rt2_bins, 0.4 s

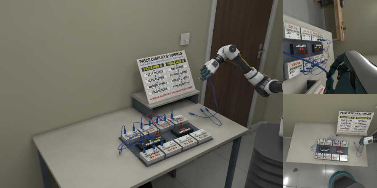R 533 -353 282, 60 14 -79, -12 99 8, 1, tips 17 35 106, 19 58 108, 7 45 63, -10 43 56, -22 42 50. Base. Camera 159 1202 899, 41 -81 -42, -89 -46 2

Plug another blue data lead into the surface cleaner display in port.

0 118 123 196 142 116 131 254 127 121 133 127 134 133 128 128 128 128 128 128 128 128 128 128 128 128
